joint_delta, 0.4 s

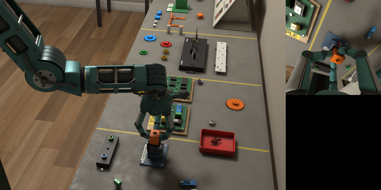R joints -20 19 68 34 -78 102, 460 190 83, 1 -8 -100, 5 -100 8, 25, tips 0 -12 146, 21 12 151, -22 13 151. Torso joints 844. Base. Camera 616 -597 839, -19 77 -61, 97 24 0

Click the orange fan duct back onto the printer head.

R503494536500474514557t500462506i524514501m476514502 B500500500
